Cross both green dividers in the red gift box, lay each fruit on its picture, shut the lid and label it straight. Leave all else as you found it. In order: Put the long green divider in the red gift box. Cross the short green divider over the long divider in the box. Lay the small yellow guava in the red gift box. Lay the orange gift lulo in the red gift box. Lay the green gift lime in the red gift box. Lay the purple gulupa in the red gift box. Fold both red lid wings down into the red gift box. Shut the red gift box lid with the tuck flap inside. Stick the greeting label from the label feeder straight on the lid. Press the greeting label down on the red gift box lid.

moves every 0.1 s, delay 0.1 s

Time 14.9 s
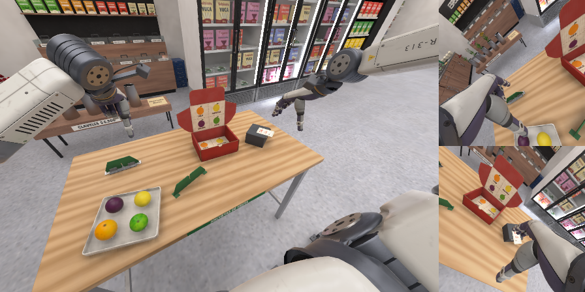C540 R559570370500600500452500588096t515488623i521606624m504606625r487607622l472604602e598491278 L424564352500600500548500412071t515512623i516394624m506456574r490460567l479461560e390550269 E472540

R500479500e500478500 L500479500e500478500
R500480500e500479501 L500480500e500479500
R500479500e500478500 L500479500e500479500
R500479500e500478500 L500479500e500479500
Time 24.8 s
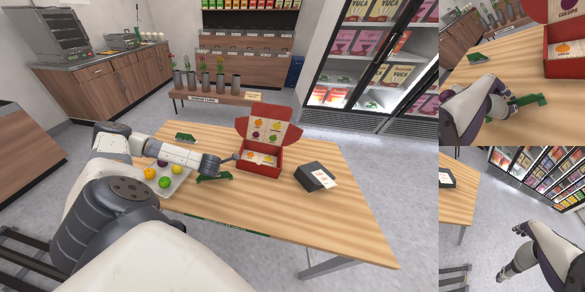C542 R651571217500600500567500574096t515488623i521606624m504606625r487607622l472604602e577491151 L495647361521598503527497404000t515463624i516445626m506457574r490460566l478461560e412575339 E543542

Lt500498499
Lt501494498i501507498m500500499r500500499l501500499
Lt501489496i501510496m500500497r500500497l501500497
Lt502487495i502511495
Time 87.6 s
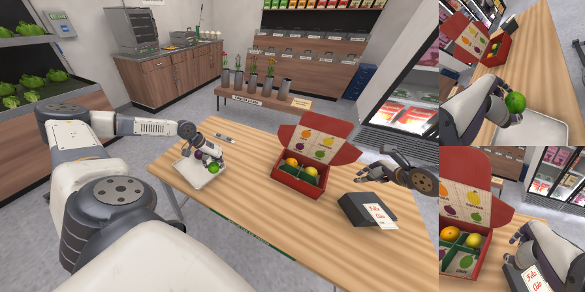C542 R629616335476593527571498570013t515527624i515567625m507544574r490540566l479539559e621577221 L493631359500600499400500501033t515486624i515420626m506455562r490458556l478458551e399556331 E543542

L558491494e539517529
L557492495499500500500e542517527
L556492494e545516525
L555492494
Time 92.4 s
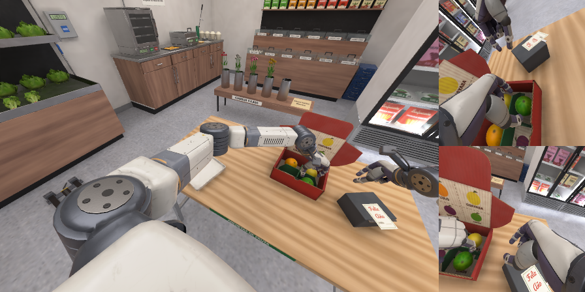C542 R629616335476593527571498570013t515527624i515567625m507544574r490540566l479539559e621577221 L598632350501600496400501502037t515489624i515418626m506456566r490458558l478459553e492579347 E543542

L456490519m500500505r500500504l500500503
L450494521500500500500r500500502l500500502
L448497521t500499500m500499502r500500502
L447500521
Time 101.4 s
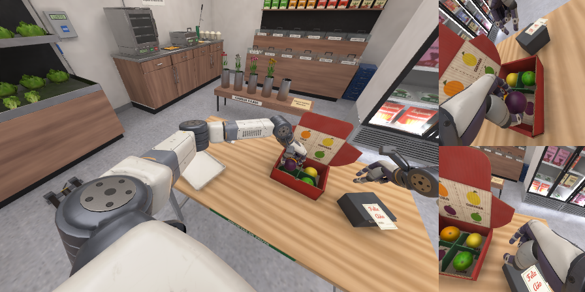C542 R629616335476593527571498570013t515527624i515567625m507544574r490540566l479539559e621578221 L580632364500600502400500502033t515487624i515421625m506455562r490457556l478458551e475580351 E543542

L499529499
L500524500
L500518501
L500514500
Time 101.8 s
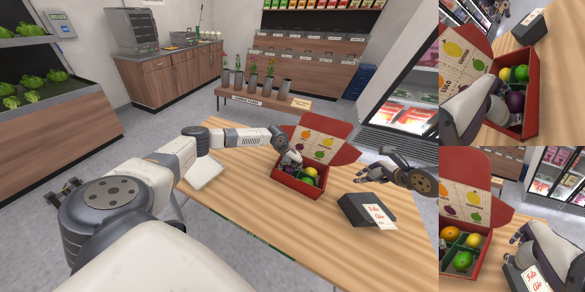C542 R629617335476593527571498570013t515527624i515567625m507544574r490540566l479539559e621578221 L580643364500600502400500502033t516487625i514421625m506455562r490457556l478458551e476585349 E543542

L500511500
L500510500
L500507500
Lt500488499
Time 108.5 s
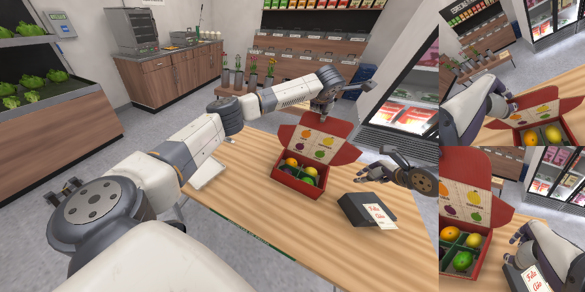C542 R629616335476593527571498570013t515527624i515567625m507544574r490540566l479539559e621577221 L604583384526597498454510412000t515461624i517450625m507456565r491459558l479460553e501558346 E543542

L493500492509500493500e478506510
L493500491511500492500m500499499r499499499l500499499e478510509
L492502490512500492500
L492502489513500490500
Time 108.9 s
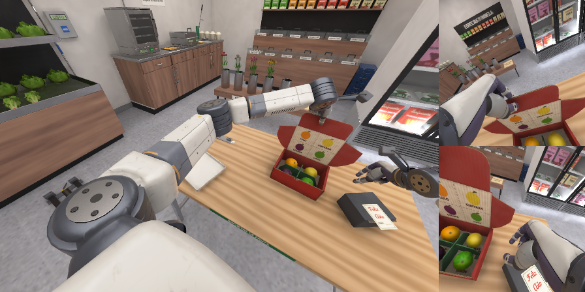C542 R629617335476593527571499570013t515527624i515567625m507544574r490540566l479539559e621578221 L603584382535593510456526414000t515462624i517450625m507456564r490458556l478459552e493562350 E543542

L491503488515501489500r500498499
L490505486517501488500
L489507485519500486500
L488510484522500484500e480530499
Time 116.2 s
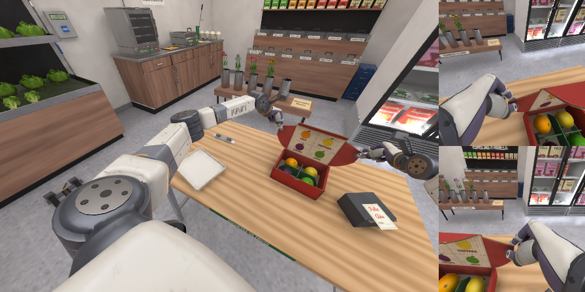C542 R640609358470579554575485564000t515537624i517550625m507544572r490540564l479539558e614580236 L575609404547582468451494413000t515462624i517449625m507456573r490460565l479461558e470573354 E543542

Rm500500497 Li504520491m500500497r500500497l501499498
Rm500500497r500500497l500500498 Lm500500497l500500498
Lm500500497r500500497l500500498
R499500499500502500500m500500497r500501497l500500498 L499500499500498500500
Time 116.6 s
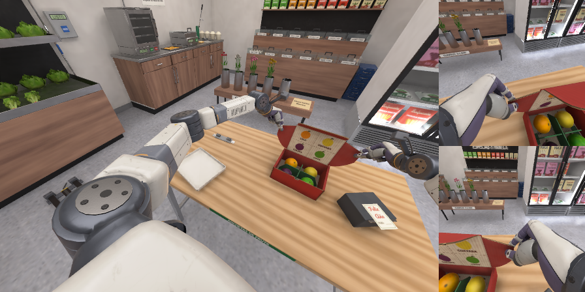C542 R640609358470579554575485564000t515537624i517549625m507544568r490540560l479540554e614580236 L575609404547582468451494413000t515461624i517449625m507456569r490460561l479460555e470573354 E543542

R498500497499505501500e504496495 L497500497499494500500t503480492i504521490m500500497r500499497l500499498
R496500495498509502500 L496500494498491501500
R495500494497511502500m500501498r499501498l500501499 L495500493498489501500m500500497r500499498l500499498e488494502
R494500494497512503500 L495500492498487501500
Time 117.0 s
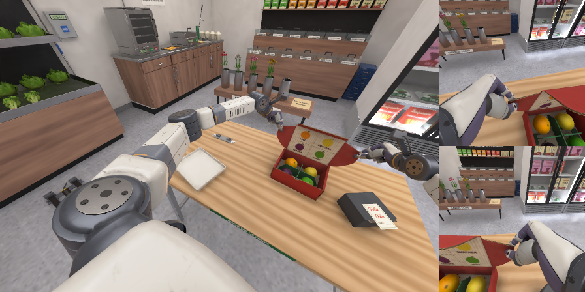C542 R639609357472579554579488560000t515537624i517549625m507544565r491541558l479540552e615579235 L575609403549582470457493410000t515461624i517449625m507456565r490459558l479460553e468572354 E543542

R492500493497513504500 L495500490497485501500m500499498r499499498l500499499
R490500492497516505500 L495500488496482500500
R488500491497519506500m500500499r500502499l500501499 L495500485496479500500
R484501491498523508500 L496501481495475499500t505480492r500498499
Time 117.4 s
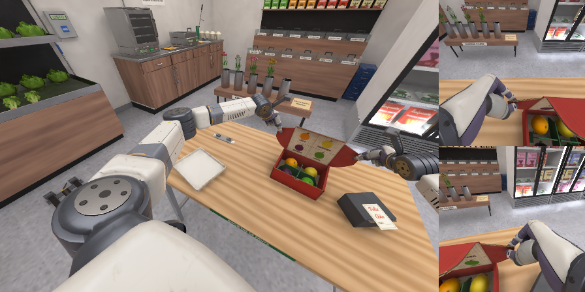C542 R637609354478580555590494544000t514537624i517549625m507545563r490542556l478541552e615580233 L572609400554581478477489403000t513461624i517449625m507455563r490458556l478459551e463571355 E543542

R479502492499526510500 L497502476494472498500
R474502493501528511500 L500503472494469496500e510504499
R470503495503529513500e487509517 L504504469494466494500
R468506497506530513500t508518492i504479490e485510518 L507506468494465492500t507482493
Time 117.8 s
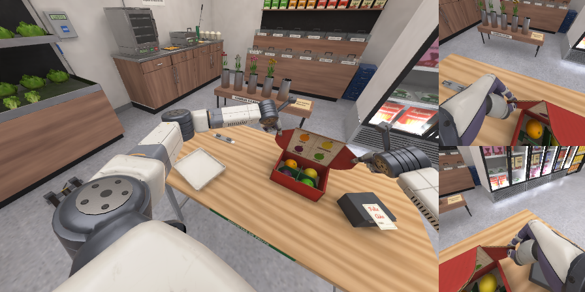C542 R631609349489579560599507509000t512539623i517550625m507545563r490543556l478542551e613583235 L570609393561579496516483403000t512460623i517449626m507455563r490457556l478458551e463572355 E543542

R469508499509531513500 L509508469495465489500
R471511501511528511500 L510510472497469488500
R474512501514524509500 L510512474499472486500e527529487
R479513500514518506500t505522491i504481491 L507514479501479487500e519536484
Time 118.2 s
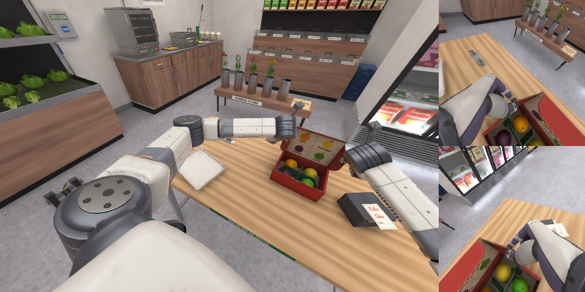C542 R622610348502572570594522474000t514537624i517549625m507545563r490543556l478542551e606589242 L572610384568571520552473419000t514461624i517449625m507455563r490457556l478458551e472578353 E543542

R483514498514512502500 L504515482504486488500e510537484
R487514497512506498500i504482492 L502515487506493490500e501533485
R490514496510502496500 L500516490507497492500e495530487
R493514496509499495500e494521485 L499515492507500493500e491526488
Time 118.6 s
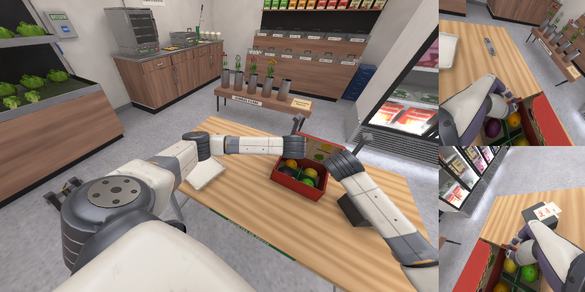C542 R615614347516557580584534458000t515536624i517549625m507545563r490543556l478542551e602597241 L574613377571557542566466433000t515462624i517449625m507455563r490457556l478458551e477591347 E543542

R495514496508498495500e493523485 L498515493507501494500e490522490
R496513497507498495500e492520487 L499514495507502495500e490518491
R496512498506498495500e493517489 L499514496507502496500e491516492
R496510499505498496500e493515490 L499512497506503497500e491514492
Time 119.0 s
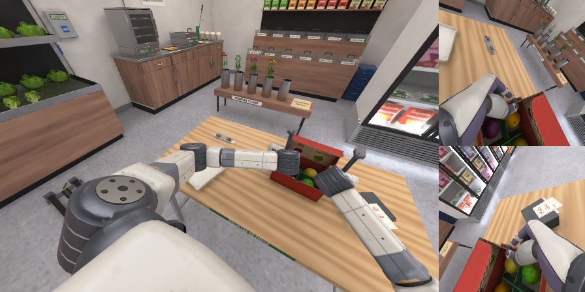C542 R613618345522544587587532462000t514536624i517549625m507545563r490543556l478542551e600605236 L572617374575544549564468431000t515462624i517449625m507455563r490457556l478458551e473600343 E543542

R497509499504498496500e493513491 L499510497504503498500e492513493
R497508499503497496500e494512492 L499509498504503499500e493512493
R498507499502497497500e494511492 L500509498503503499500e494511493
R499506500501497498500e494510494 L501508499503502499500t505479491e495510493
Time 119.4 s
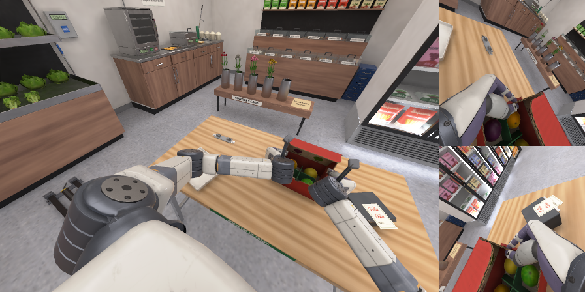C542 R612620343523537590589529465000t514536624i517549625m507545563r490543556l478542551e597610232 L571620372578537551562471427000t515462624i517449625m507455563r490457556l478458551e470605340 E543542

R499505500501498498500e493509495 L501507500502502500500e495509493
R499505501501498498500e493509495 L501507500502502500500e496509493
R499505501501498498500e493508496 L501507500502503500500e495509494
Re495506497 Le497507495
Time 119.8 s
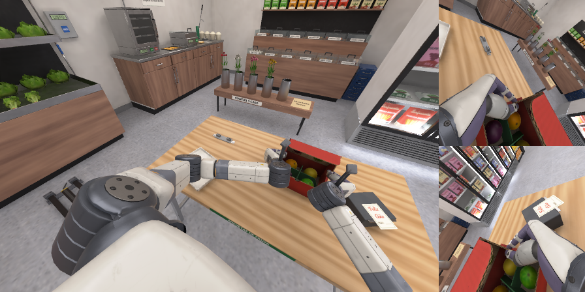C542 R612621342523534591591526467000t514536624i517549625m507545563r490543556l478542551e595614229 L570621372579533551560474425000t515462624i517449625m507455563r490457556l478458551e468608338 E543542

R499503502500498499500 L501505500
hold
hold
hold
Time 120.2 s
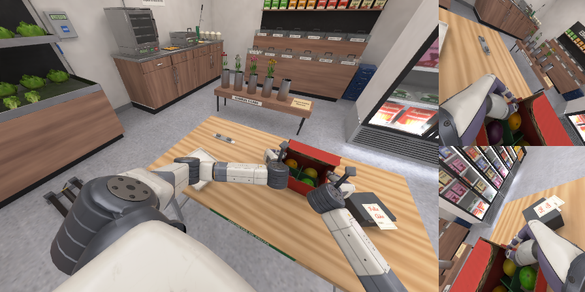C542 R612622342523533592591525468000t514536624i517549625m507545563r490543556l478542551e594616228 L570622372580532551559475423000t515463624i517450625m507455563r490457556l478458551e467610336 E543542

Lt503489496i502510496
Lt500499500i500501500e500506495
Rt506523491i503483492 L501504499t500502500i499498500
L500503498t500504500i499496500
L496502493499503500500t500506499i498488500m500501503r500501502l500501502e492506495
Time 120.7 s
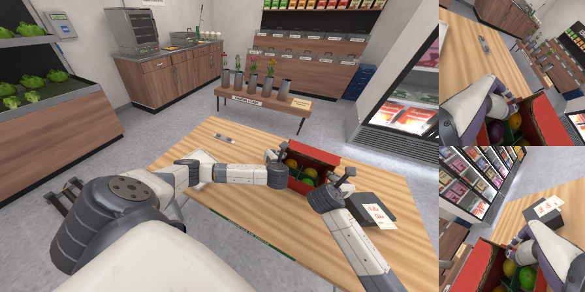C542 R612622342523533592591525468000t515536624i517549625m507545563r490543556l478542551e594616228 L570622372580532550559474423000t515465624i517448626m507455563r490457556l478458551e467611335 E543542

L490501486498505500500t500506500i498484500m500501507r500504504l500501504e484512490
L485500482498506500500t500502500i498485498m500502507r500501505l500501503e479515487
L483499485498505499500t500499501i499495498m500500504r500501503l501501505e478514487
L480499494i500503499m500500502r500499504e476511488
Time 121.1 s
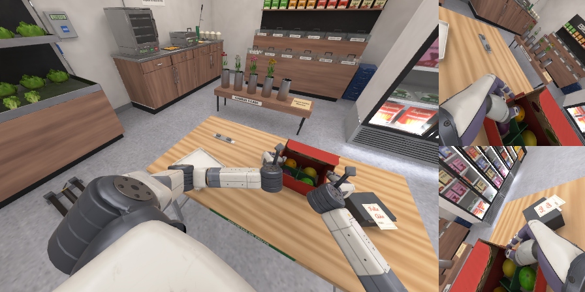C542 R611622342523533592592525468000t515537624i518549625m507545563r490543556l478542551e594615228 L566622367583534545554473421009t515470624i515435626m507457569r490459559l478460554e461615332 E543542

L476498504499502500500t500498500i500506501m500500502l501501504e474508490
L476492511498505501500r500500503e471501495
L481484513497509501500m499500502r500500502e472495501
L492469516496514504500m499500502e483486512
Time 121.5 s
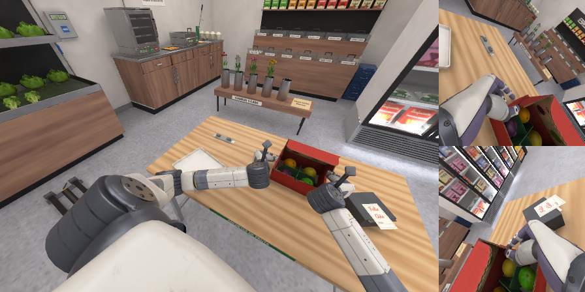C542 R611622342522533592592525469000t515537624i518549625m507545563r490543556l478542551e594616228 L557620367585535539549470418005t515468624i515438626m507457571r490459564l479461559e451618328 E543542

L504458517494517507500m500500502r500501501e498475525
L519452519493519512500m500499502r500501501e517464535
L530454519493520516500e534459537
Rt506523491 L539463516494520519500r500500501e549459531
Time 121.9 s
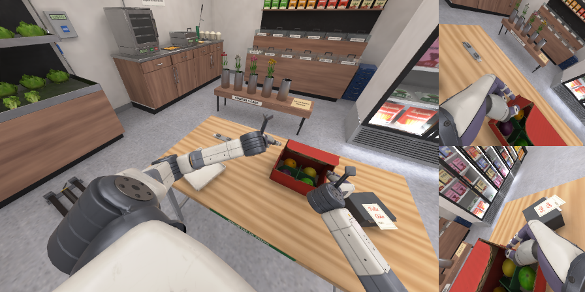C542 R611622342522533592592525469000t515537624i518549625m507545563r490543556l478542551e594616228 L560603373587547514532468411005t515468624i515438626m506457574r490460565l479461559e449609337 E543542

L544472512496519520500e556461523
L544483509497516518500
L542493506498514517500
L545503504500513517500
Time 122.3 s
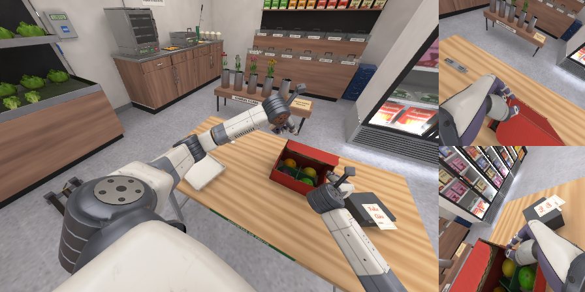C542 R611622342522533592592525469000t516537624i518549625m507545563r490543556l478542551e593616228 L576594377572569491518469407005t515468624i515438626m506456574r490460566l479461559e470594347 E543542

L550509503501514517500
L553518500501514516500
L552526496500514514500
L544533492500513511500e545482481
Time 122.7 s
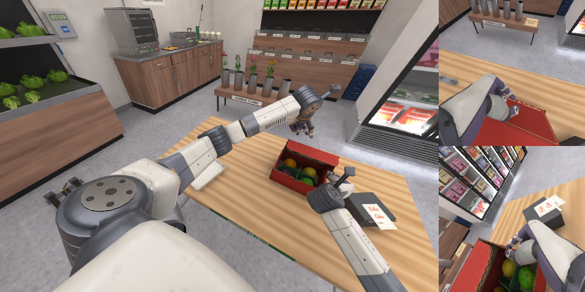C542 R611622342522533592592525468000t516537624i518549625m507545563r490543556l478542551e593616228 L596599377551583478505472404005t515468624i515438626m506456574r490460566l479461559e493582345 E543542

L534534490499511506500e532489484
L517529489499507502500
L504523487499504500500
L495516488499502500500
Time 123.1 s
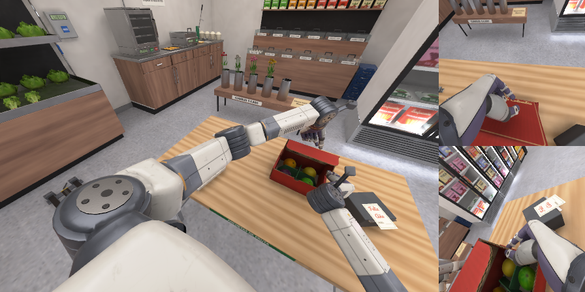C542 R611622342522533592592525469000t516537624i518549625m507545563r490543556l478542551e593616228 L607610373541587471495470405005t515468624i515438626m506456574r490460566l479461559e507577338 E543542

L493511490
L495505494
Rt507523490
hold
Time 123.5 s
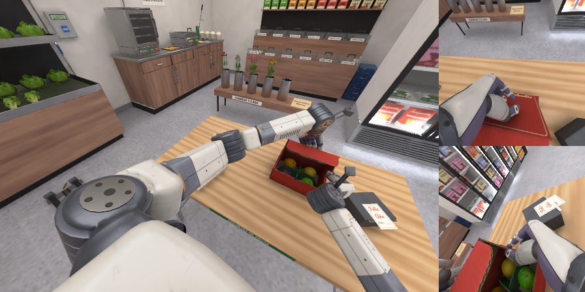C542 R611622342522533592592525469000t515537624i518549625m507545563r490543556l478542551e594616228 L605614369540586469493469405003t517465624i515438626m506456574r490460566l479461559e504582339 E543542

R500500501 L500502500t497503501
Lt497504501
Rt504512496i501491496
R500500500t500499500i500499500e496504500
Rt500498500i500502500e494505499 Lt496505501
Rt500496500i499504500
R497499497500499501500t501494500i499513501m500499503r500499502l500499501 Lt496505501
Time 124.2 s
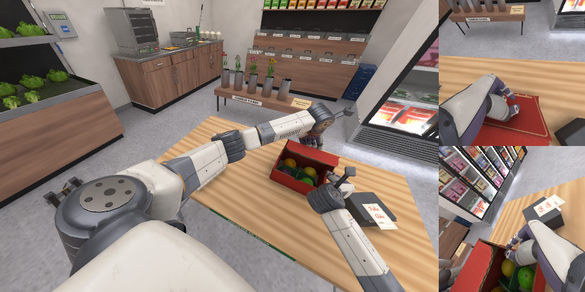C542 R611622342522534592592525469000t515535624i518551625m507545563r490543556l478542551e592617228 L605614369540586469493469405004t516466624i515438626m506456574r490460566l479461559e504582339 E543542

R491498489500496502500t500494500i497517501m500499507r500496504l501498505e495510487
R488498483500494502500t500498500i497515499m500499508r500499505l500499504e491517479
R488499480501494502500t500502500i499503499r500499503l501498504e492516476 Lt496504500
R495499480501496502500t500503500i500497499m499500505r500501504l501499504
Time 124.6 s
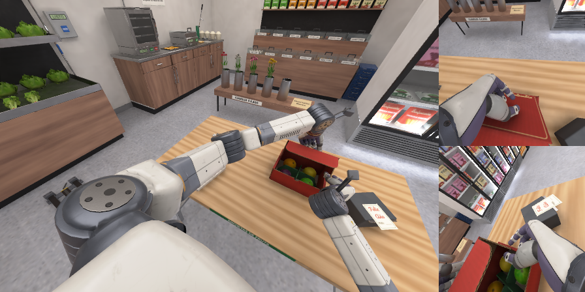C542 R608622338517534592592527473010t515529624i516565626m507544569r490541559l478540554e590620223 L605615369540586469493469405005t515468625i515438626m506456574r490460566l479461559e504582339 E543542

R504499480m499500502r500500504l501499504
R511500481500499500500m500500502
R512500483m500500502r500500502
R509500488r500500502l500500501
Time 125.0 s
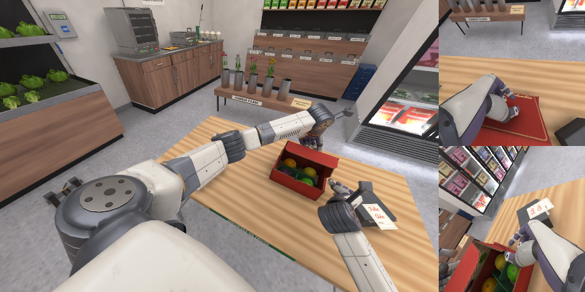C542 R608621331513534593593529477006t515532624i516562625m506543573r490541564l479539558e591623214 L605615369540586469493469405006t514469624i515438626m506456574r490460566l479461559e504582339 E543542

Rm500500501r500499501 Lt498502501
R501500499r500499501
hold
Lt498502500
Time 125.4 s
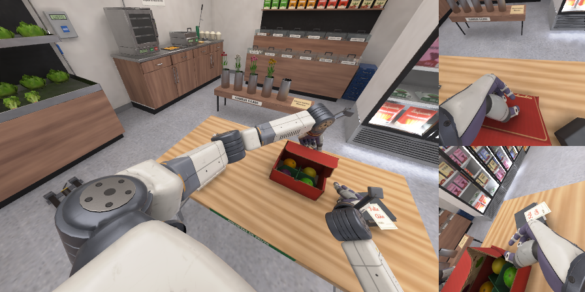C542 R611621327513533593593528477006t515532624i516562625m506543574r490540565l479539559e593623211 L605615369540586469493469405006t514469625i515438626m506456574r490460566l479461559e504582339 E543542

R500500500 Lt498501500
R500497501e504496501
R499491503501499501500e509492504
R499481506e515486507 Lt499501500
R499472508502498501500e521480511
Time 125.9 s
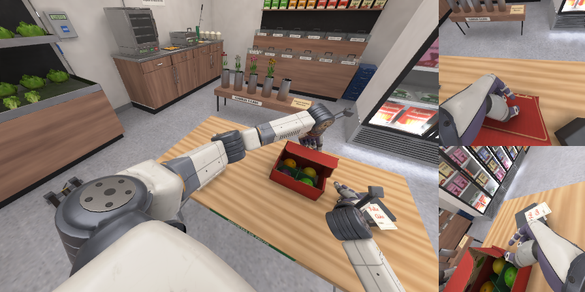C542 R611620328512533594593529478006t515532624i516562625m506543574r490540566l479539560e594621211 L605615369540586469493469405006t514469625i515438626m506456574r490460566l479461559e504582339 E543542

R498465509502498501500e526473513
R498460507502498501500e529466514
R498457505e530460514 Lt499501500
R499457502e530456512
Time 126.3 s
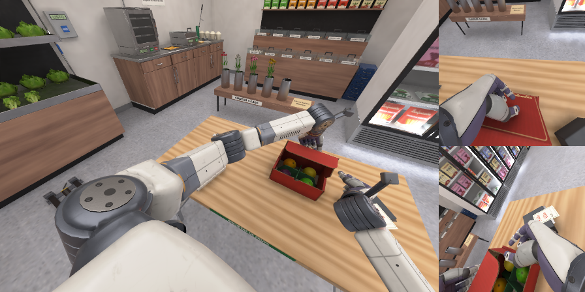C542 R610607331510531595593531481006t515532624i516562625m506543574r490540566l479539560e604611216 L605615369540586469493469405006t515468625i515438626m506456574r490460566l479461559e504582339 E543542

R500459499e528454510
R501463495498500499500e524455507
R501467493498501499500e520458504 Lt499500500
R502473492498502499500e516463502
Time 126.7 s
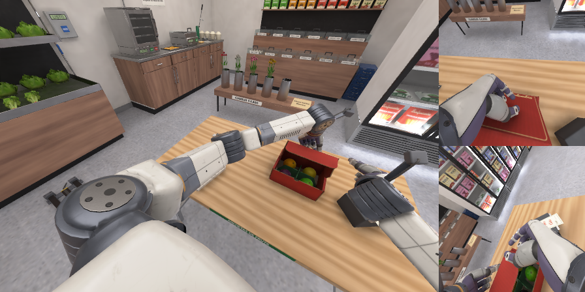C542 R610590331510531595593530481006t515532624i516562625m506543574r490540566l479539560e615593221 L605615369540586469493469405006t515468624i515438626m506456574r490460566l479461559e504582339 E543542

R502479493498502499500e512470501
R502486494e508479499
R501493497
hold
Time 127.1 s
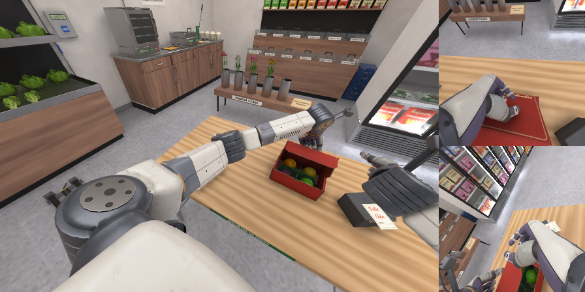C542 R611582328512533594593529478006t515532624i516562625m506543574r490540566l479539560e620580221 L605615369540586469493469405005t515468624i515438626m506456574r490460566l479461559e504582339 E543542

hold
R493504507498500500500e494507511
R484508514496499501500e487515521
R477512520494498501500e480523528 Lt500501500
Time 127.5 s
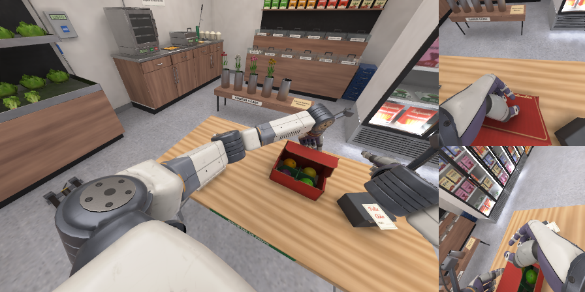C542 R611581327512533593593529477006t515532624i516562625m506543574r490540566l479539560e620581222 L605615369540586469493469405005t515468624i515438626m506456574r490460566l479461559e504582339 E543542

R474515523494497501500e475527530
R468519527492497501500e471524535
R464521531491496501500e472513537
R465519531491496501500e476503535
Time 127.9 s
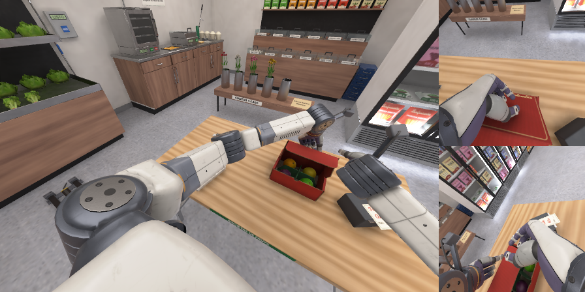C542 R599587337508543590594528478006t515532624i516562625m506543574r490540566l479539560e610590234 L605615369540586469493469405005t515468624i515438626m506456574r490460566l479461559e504582339 E543542

R471517526492497501500e480499529
R478513519494498501500e483498522
R485509512496499500500
R492504506
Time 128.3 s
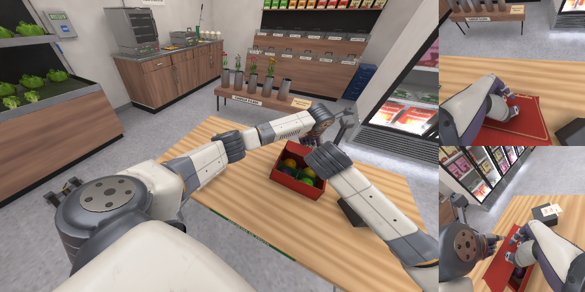C543 R588594347504552585594527479006t515532624i516562625m506543574r490540566l479539560e601590246 L605615369540586469493469405005t515468624i515438626m506456574r490460566l479461559e504582339 E543542

R498501502499500500500
hold
hold
hold
